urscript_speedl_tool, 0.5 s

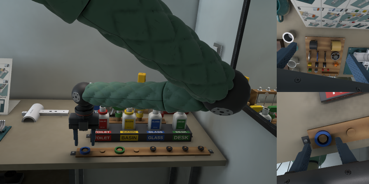R -179 530 802, 0 100 0, 99 0 11, 54. L -959 276 1049, 0 100 0, 100 0 -8, 110. Base. Camera 1383, 2 35 94, 100 -7 0

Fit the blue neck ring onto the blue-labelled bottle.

speedl(in_tool([0.000, 0.001, 0.019, 0.00, 0.00, 0.00]), a=5) # right
rq_move(130) # right
speedl(in_tool([0.000, 0.000, 0.000, 0.00, 0.00, 0.00]), a=5) # left
rq_move(0) # left
set_base([0.000, 0.000, 0.000])
